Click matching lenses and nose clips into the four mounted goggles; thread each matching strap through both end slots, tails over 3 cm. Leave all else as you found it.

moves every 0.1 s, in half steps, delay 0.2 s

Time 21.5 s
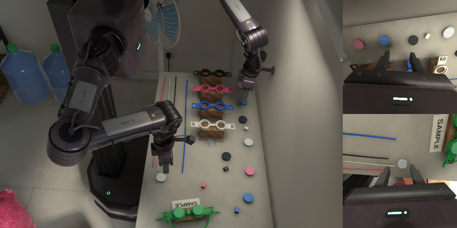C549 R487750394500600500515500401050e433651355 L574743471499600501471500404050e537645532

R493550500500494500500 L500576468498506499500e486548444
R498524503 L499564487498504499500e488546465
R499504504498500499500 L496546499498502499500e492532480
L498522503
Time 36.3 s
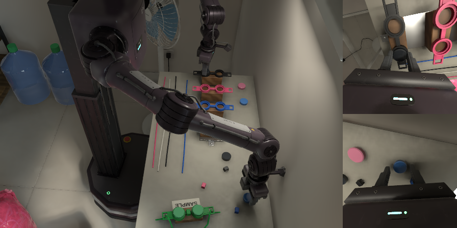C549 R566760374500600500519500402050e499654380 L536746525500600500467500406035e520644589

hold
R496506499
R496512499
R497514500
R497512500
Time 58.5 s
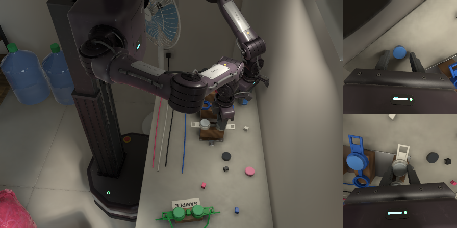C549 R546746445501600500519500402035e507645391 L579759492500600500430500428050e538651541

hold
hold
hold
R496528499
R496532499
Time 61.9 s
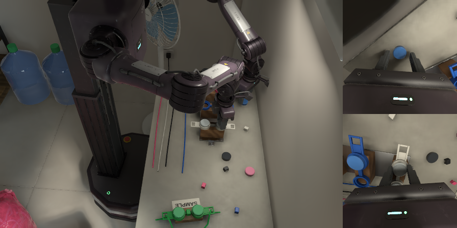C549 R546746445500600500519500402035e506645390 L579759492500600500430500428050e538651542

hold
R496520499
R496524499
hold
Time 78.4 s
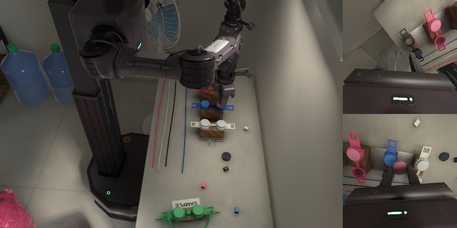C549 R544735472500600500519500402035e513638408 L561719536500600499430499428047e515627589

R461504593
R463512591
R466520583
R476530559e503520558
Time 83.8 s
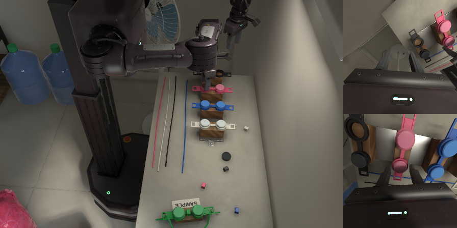C549 R533741499500600500519500402047e517646431 L568718537500600500430499428047e517626586

R496490499 L510498497
hold
hold
hold
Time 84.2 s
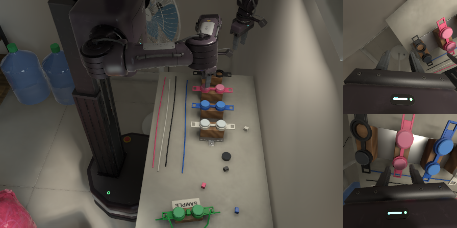C549 R533739499500600500519499402047e517644432 L572718537500600500430500428047e519626584

L498498499 B500500505
B499500519
B497500536
B495499550
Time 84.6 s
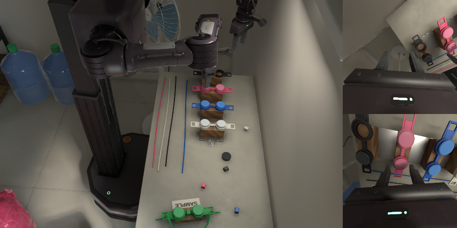C549 R533739502500600500523500403047e518644434 L570719542500600500433500426047e517626586

B495499559
B495499563
B495499560
B496499552
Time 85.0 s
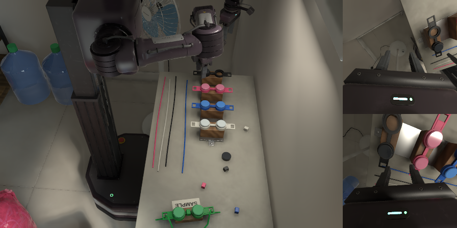C549 R526739520500600499540499408047e524644449 L555718566500600499448500415047e496626599

B497499539
B498500522
hold
hold
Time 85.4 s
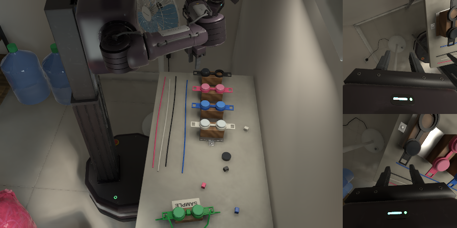C549 R521739529500600500549499413047e527644460 L545718577500600499457500410047e481626605

hold
hold
hold
R504492473500500500503
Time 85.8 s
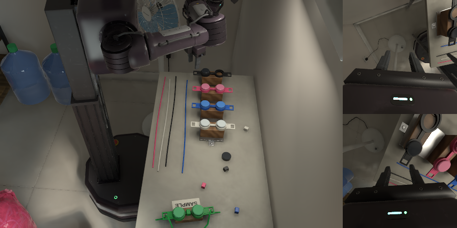C549 R521739529500600500549500413047e527644460 L546719577500600500456500410047e481626605

R512488445500502500500
R521490419500506500500
R524496404500508500500
R524498397500508500500e512492403
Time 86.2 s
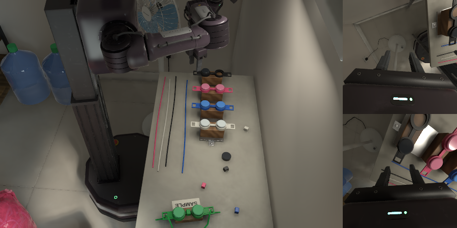C549 R524737518500600499547499412050e530643449 L546718577500600500456500410047e481626605

R524498397500508500500e504486405
R523498399500508500500
R524498397500508500500
R525500395500508500500
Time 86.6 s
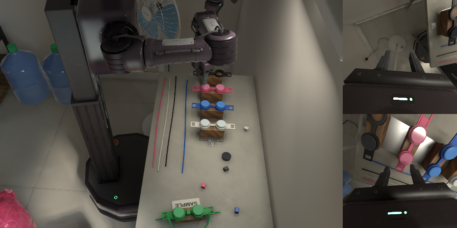C549 R530737496501600500542500409050e531641427 L546718577500600500456500410047e481626605

R525500395500508500500e475492407
R524498397499506502500
R526498398499506502500
R524500397500508500500
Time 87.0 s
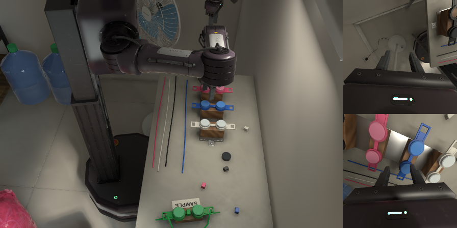C549 R537737470500600500536500407050e525640405 L546718577500600500456500410047e481626605

R526500398498508499500e455498424
R526500398498508499500e452496432
R526498398500508500500e451500441
R524502397500508500500e449502444
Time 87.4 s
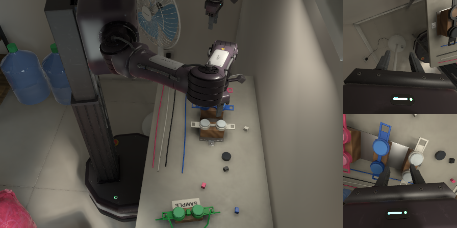C549 R543737447500600500530500405050e515640387 L546719577500600500456500410047e481626605

R524508400500508500500 L498498499
R523524406498508499500
R521542415498510499500
R516566436500508500500
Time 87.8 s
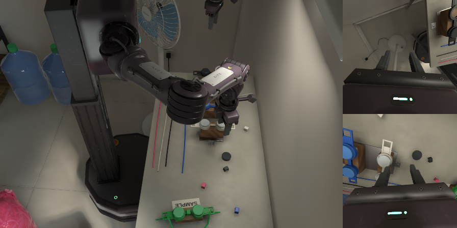C549 R548740428500600500525500403050e503642376 L546718577500600500456500410047e481626605

R510582455500506500500
R503574478498506499500
R500554493498504499500
R498528499
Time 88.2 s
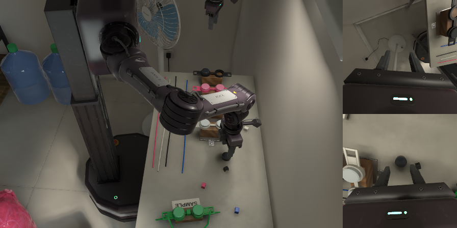C549 R550757417500600500519500402050e503648375 L546718577500600500456500410047e481626605

hold
hold
hold
R499498502
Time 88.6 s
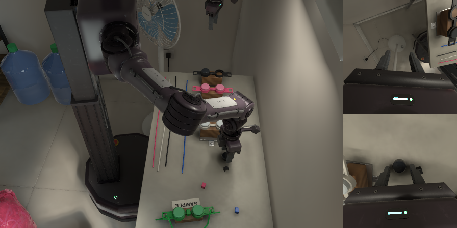C549 R550760417500600500519500402050e504649376 L546718577500600500456500410047e481626605

hold
R499498504
hold
hold
hold
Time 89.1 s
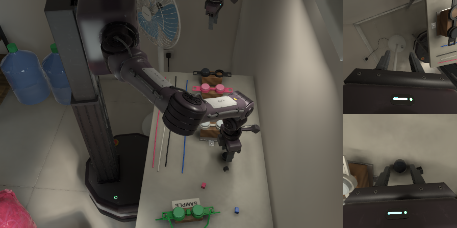C549 R551760418500600500519500402050e504649376 L546718577500600500456500410047e481626605

R498506499
R500512500
R500514500
R498512499
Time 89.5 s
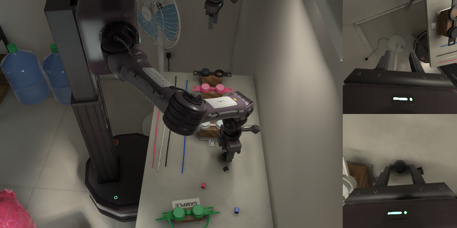C549 R551762418500600500519500402050e504650376 L546718577500600500456500410047e481626605

R497506500
hold
hold
R498498499500500500460
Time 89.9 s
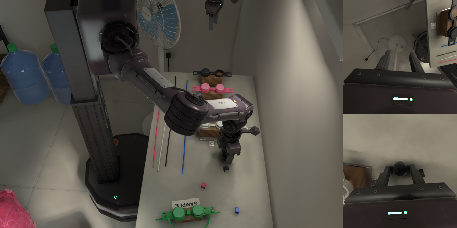C549 R551763418500600500519500402050e505651377 L546718577500600500456500410047e481626605

R498500499500500500460
R497500500500500500460
R497498500
R499498502500500500460
R500498500500500500490
R497498500500500500490
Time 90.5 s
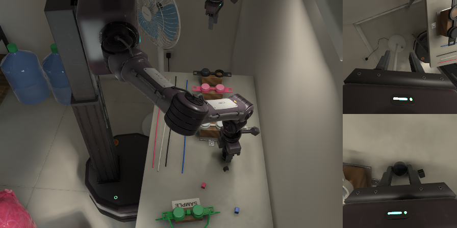C549 R551763418500600500519500402035e505651377 L546718577500600500456500410047e481626605

R497498500500500500490
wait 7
R497498498
hold
hold
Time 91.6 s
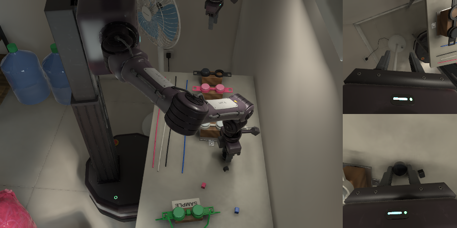C549 R551763417500600500519500402035e505651377 L546718577500600500456500410047e481626605

hold
R497472500
R498442503
R497418510
R498408523
